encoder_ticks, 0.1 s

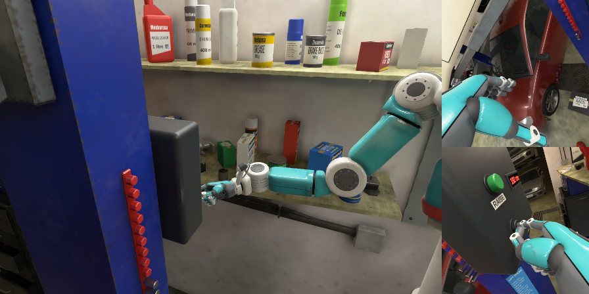R joints 26 13 60 61 63 -45 -1, 397 -403 1287, 89 40 -20, 40 -91 -3, 0, tips 22 51 62, 18 76 79, 4 26 42, -6 24 38, -15 25 36. L joints 145 12 -86 90 108 -98 81, 249 -35 1629, 0 0 -100, -100 0 0, 63, tips 10 8 81, 14 -69 82, 3 -70 83, -8 -70 80, -19 -69 68. Torso joints 774. Camera 662 32 1646, -54 -74 -39, -81 59 -1
2348,2194,2728,2746,2761,1541,2038,0,22,51,62,18,76,79,4,26,42,-6,24,38,-15,25,36,3698,2181,1073,3076,3273,938,2965,63,10,8,81,14,-69,82,3,-70,83,-8,-70,80,-19,-69,68,774

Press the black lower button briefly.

2361,2191,2719,2729,2758,1550,2030,0,22,52,62,19,73,80,4,26,42,-6,24,38,-14,25,36,3693,2183,1070,3073,3270,940,2959,63,10,8,81,14,-69,82,3,-70,83,-8,-70,80,-19,-69,68,774
